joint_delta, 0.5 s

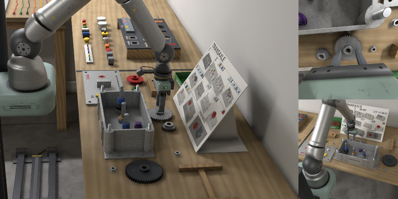R joints 6 40 -3 105 3 35 -12, 545 -77 45, 0 0 -100, -1 100 0, 45. Torso joints 577. Camera 173 -1766 957, 17 87 -46, 99 -16 6

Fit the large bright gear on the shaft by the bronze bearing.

R501515501499500485500500
